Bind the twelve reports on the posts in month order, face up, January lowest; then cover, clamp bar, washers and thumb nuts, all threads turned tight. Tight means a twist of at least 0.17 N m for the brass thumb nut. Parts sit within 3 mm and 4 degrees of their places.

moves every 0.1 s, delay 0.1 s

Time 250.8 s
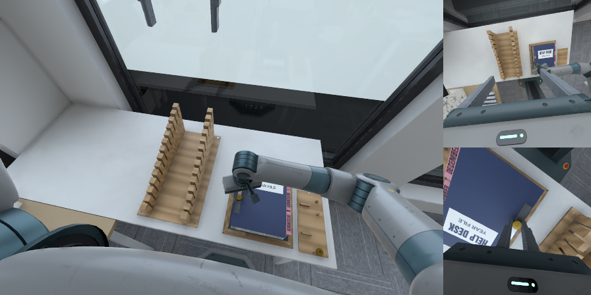C555 R519688319500600499400500498024e600624293 L480545358500600500598500482128e403491325 E512554

R500500500501564500500
R500500499501564500500
R501500499501565500500e485527473
R501500499501564500500
R501500499500556500500
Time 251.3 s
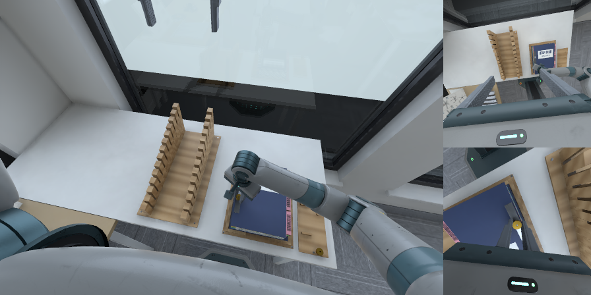C555 R519688319500600500434500575024e595634284 L480545359500600500598500482128e403491325 E512554

R501500499500544500500
R501500499500528500500
hold
hold
hold
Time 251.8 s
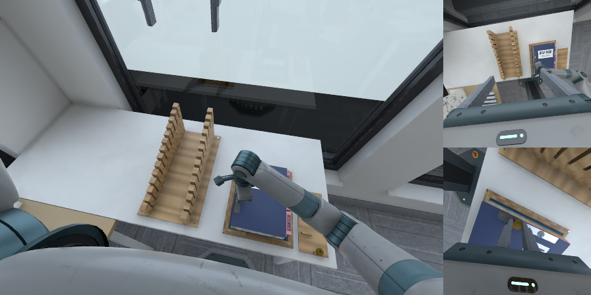C555 R519688319500600500488500599024e589641276 L480544359500600500598500482128e404491325 E512554

R501500499500500500510
R501500499500500500509
hold
hold
R500498498500498500500
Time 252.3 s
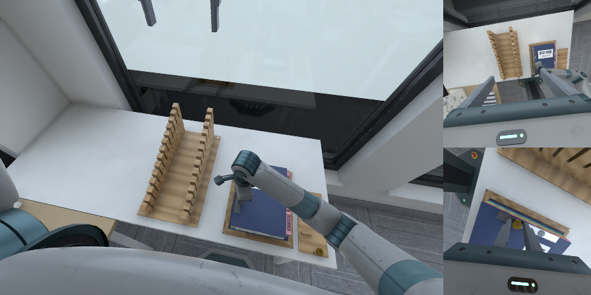C555 R519688319500600500489500599033e589641275 L480545359500600500598500482128e403491325 E512554

R500498498501482500500e508491511
R500499499501462500500
R501499500500445500500
R501499499499438500500e520472530
R501499499499436501500
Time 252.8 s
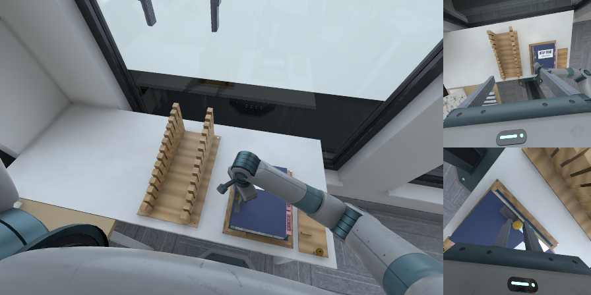C555 R519688319500600500447500585033e593637281 L480544359500600500598500482128e403491325 E512554

R501499499499436501500
R500499499499436501500e514470528
R500499499500436500500
R500499499500436500500
R501499498500436500500
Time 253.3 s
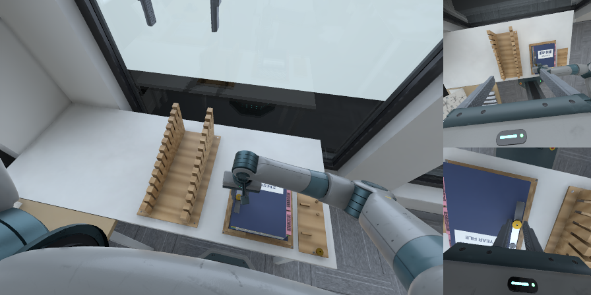C555 R519688319500600500400500505033e599625293 L480544358500600500598500482128e403491325 E512554

R501499499499436500500e506470524
R501499499499436500500
R500499499499436500500
R500499499500436501500
R500499499500436501500e500470522
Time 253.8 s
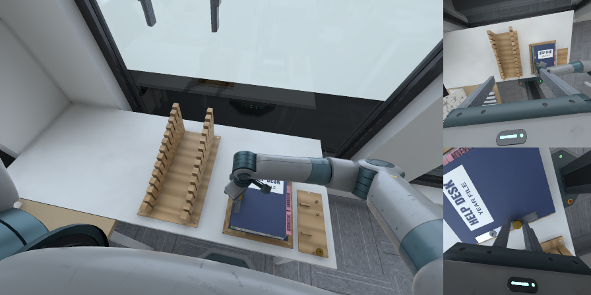C555 R519689319501600500439500421033e601612303 L480545358500600500598500482128e403491325 E512554

R501498499500436501500
R500498499500436500500
R500498499500436500500
R500499499500436500500
R500499499500436500500
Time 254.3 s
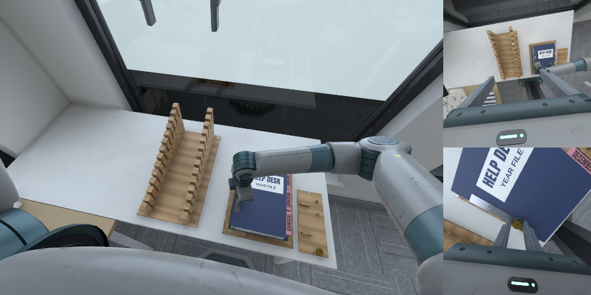C555 R519688319500600500539500408033e600598313 L480544358500600500598500482128e403491325 E512554

R500499499500436500500
R500499499500436500500
R500499499500436500500e489469517
R501499499500436500500
R501499500500436500500
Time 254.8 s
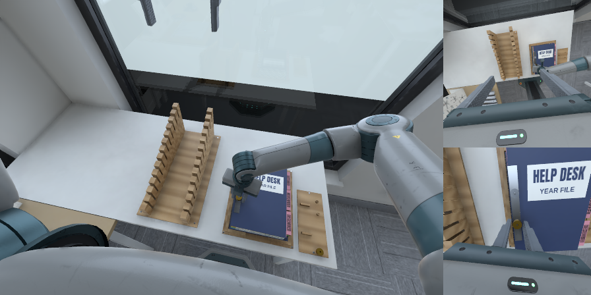C555 R519688319500600501595500469033e597588318 L480544358500600500598500482128e403491325 E512554

R501499499499437500500
R500499499499444500500
R500499499500455500500
R501499499500472500500
hold
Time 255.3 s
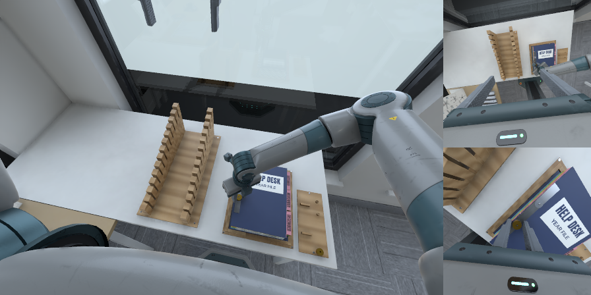C555 R519688319500600500585500553033e590576324 L480544358500600500598500482128e403491324 E512554

R501498499500496500500
R500499498500499500467
hold
hold
hold
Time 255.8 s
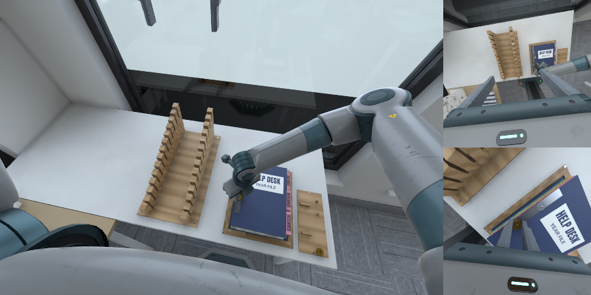C555 R519688319500600500583500556024e590575325 L480544358500600500598500482128e403491324 E512554

R501499499500502500500
R501500499500518500500
R501500499500538500500
R500500499500555500500
R500500499500562500500
R500500499500564500500
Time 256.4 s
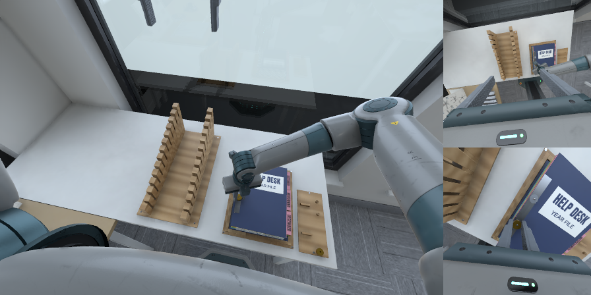C555 R519688319500600500600500505023e594582322 L480544358500600500598500482128e403491324 E512554

R500500499501565500500
R500500498501565500500
R500500498501565500500
R500500499500565500500e509526484
R500500499500565501500
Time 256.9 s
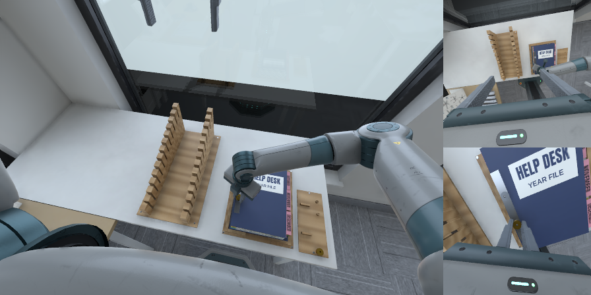C555 R519688319501600500569500427023e598592316 L480544358500600500598500482128e403491324 E512554

R500500499500565501500
R500500499500564500500
R500500499500564500500
R500500499500564500500
R500500499500565500500e502527481
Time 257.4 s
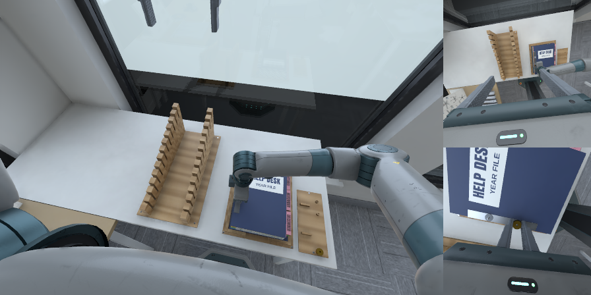C555 R519688319501600500480500402022e601604309 L480545358500600500598500482128e403491325 E512554

R500500499500565500500
R500500499501564500500
R500500499501564500500
R500500499501564500500
R500500499500565500500e494527477
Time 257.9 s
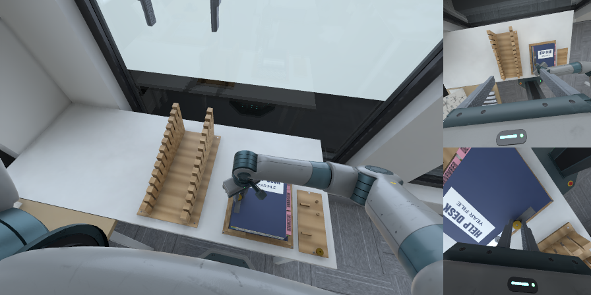C555 R519688318500600499408500460022e601616300 L480544358500600500598500482128e403491325 E512554

R500500499500565500500
R500500500500565500500
R500500500501564500500
R500500499501564500500e487527474
R501500499501564500500
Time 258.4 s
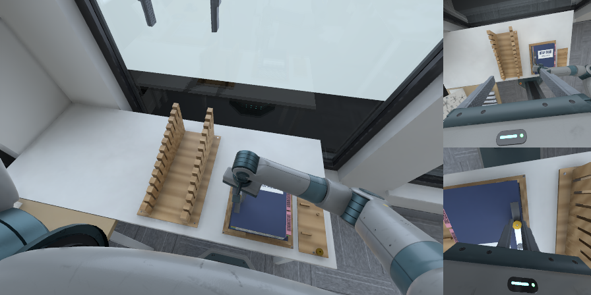C555 R519688319500600500421500561022e597631287 L480545358500600500598500482128e403491325 E512554

R501500499500564500500
R501500499500556500500
R501500499500545500500
R501500499500528500500e491510489
R501500499500514500500
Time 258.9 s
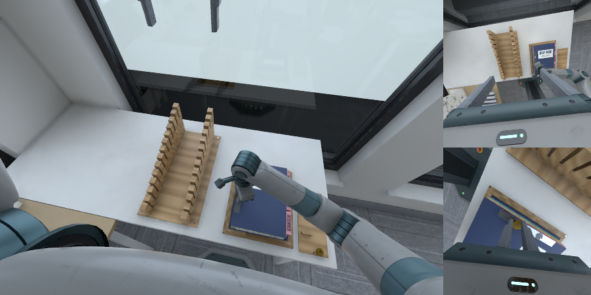C555 R519688319499600500481500598022e591640277 L480545359500600500598500482128e404491325 E512554

hold
hold
hold
R501500499500500500511
hold
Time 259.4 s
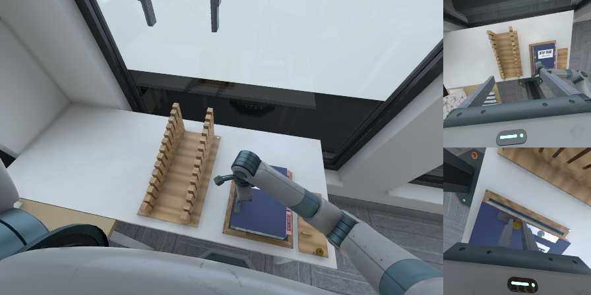C555 R519688319499600500489500599025e590641276 L480545359500600500598500482128e404491325 E512554

hold
hold
R500499499500492500500
R500499499500473500500
R501499499500453500500
R501499499500440500500e520473529
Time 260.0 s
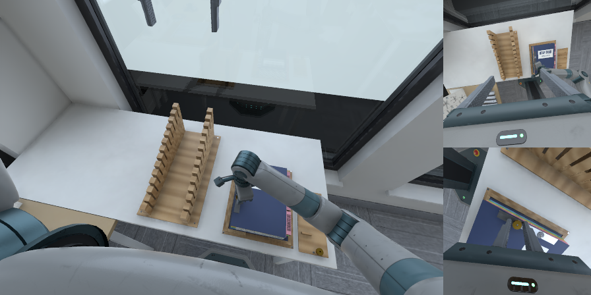C555 R519688319500600500479500598033e591640278 L480544359500600500598500482128e403491325 E512554

R500498499500436501500
R500498499500436501500
R501499499500436501500
R500499499500436500500e512470528
R501499499500436500500
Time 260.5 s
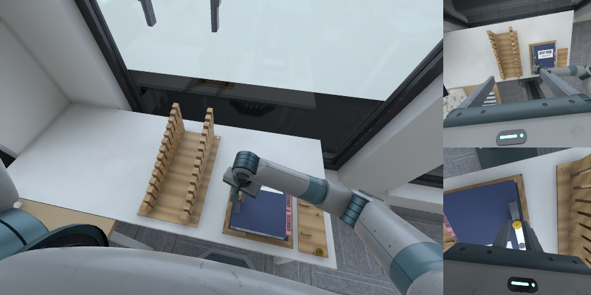C555 R519688319500600500406500533033e599626291 L480545358500600500598500482128e403491325 E512554

R500499499499436500500
R501499499499436500500
R500499499499436500500e504470525
R501499499500436500500
R500499499500436500500
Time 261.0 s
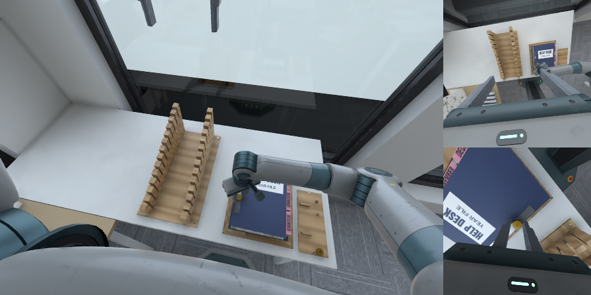C555 R519688319500600500419500441033e601613302 L480544358500600500598500482128e403491325 E512554

R501499499499436500500
R500498499499436500500
R501498499499436500500e498470520
R500499499500436501500
R500499499500436501500
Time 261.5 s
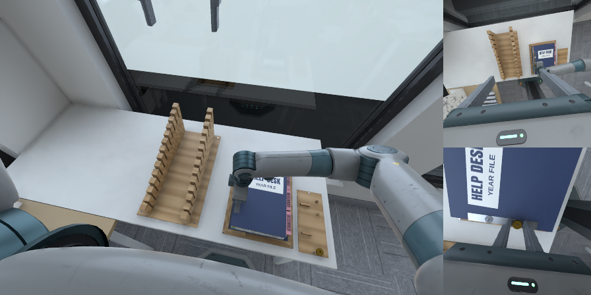C555 R519688319501600500502500400033e600601311 L480544358500600500598500482128e403491325 E512554

R500499499500436500500
R501499499500436500500e492470518
R501499499500436500500
R501499499500436500500
R500499499500436500500
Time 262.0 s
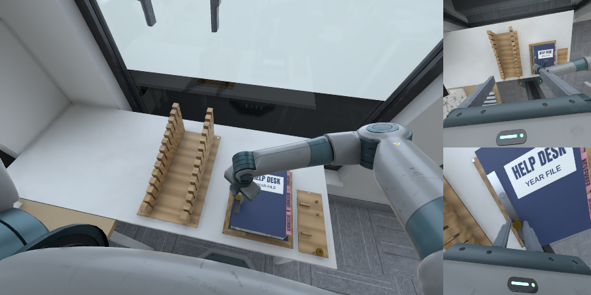C555 R519689319500600500577500436033e598591317 L480545358500600500598500482128e403491325 E512554

R500499499500436500500
R500498499500436500500
R501498499500440500500
R501499499500450500500
R501499499499464500500
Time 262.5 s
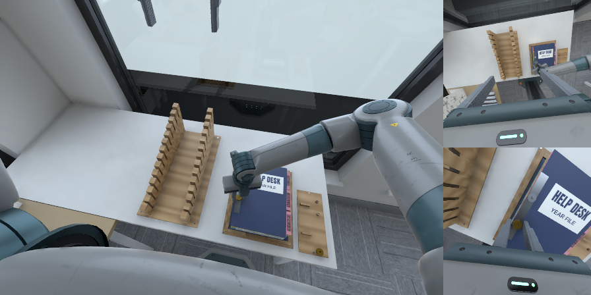C555 R519688319500600501597500526033e592580323 L480545358500600500598500482128e403491325 E512554

R500499499499480500500
R500499499
R501499499500498500500
R501499499500500500467
hold
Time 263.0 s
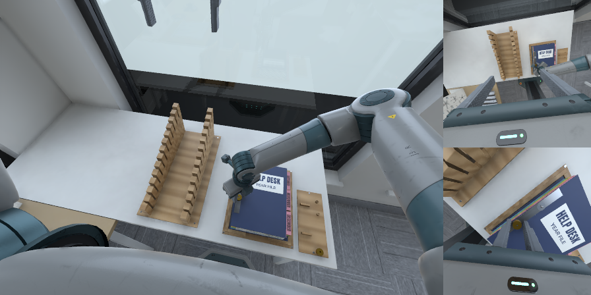C555 R519688319500600500583500556033e590576325 L480545358500600500598500482128e403491325 E512554

hold
hold
R501499499500508500500
R501499499500528500500
R501499499501549500500
R500499498501562500500
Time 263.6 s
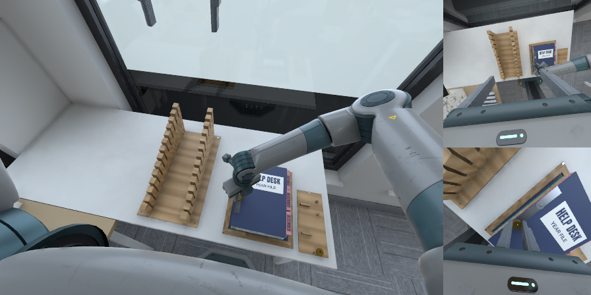C555 R519688319500600500588500547024e591577324 L480545358500600500598500482128e403491325 E512554

R500499498501565500500e513527487
R500499498500566500500
R500499498500566500500
R500499498500566501500
R500499498500566501500
